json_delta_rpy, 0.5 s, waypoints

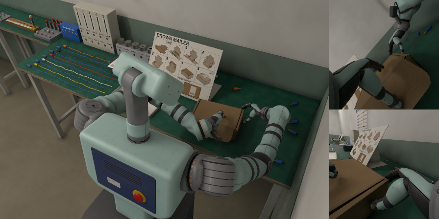R 628 -170 61, -21 61 -76, 88 46 12, 60, tips 13 3 105, 18 76 105, 3 75 105. L 500 -96 78, 43 -2 -90, -90 5 -43, 81, tips 15 12 102, 18 -89 104, 3 -90 105. Base. Camera -354 -361 1037, 60 40 -70, 51 -86 -5

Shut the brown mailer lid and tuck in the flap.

{"right": {"position": {"x": -0.3, "y": -0.3, "z": 0.0}, "rotation": {"roll": 0.0, "pitch": 0.0, "yaw": 0.1}, "grip": 0.72, "thumb": {"thumb_x": 0.1, "thumb_y": 0.3, "thumb_z": 0.0}, "index": {"index_x": 0.8, "index_y": -4.2, "index_z": 0.1}, "middle": {"middle_x": 0.0, "middle_y": 0.2, "middle_z": 0.0}}, "left": {"position": {"x": 19.0, "y": 2.3, "z": 11.5}, "rotation": {"roll": -0.5, "pitch": -5.6, "yaw": -0.2}, "grip": 0.93, "thumb": {"thumb_x": 2.0, "thumb_y": -8.6, "thumb_z": 2.0}, "index": {"index_x": -0.1, "index_y": -0.3, "index_z": -0.2}}, "base": {"forward": 0.0, "left": -0.1, "turn_left": 0.0}}
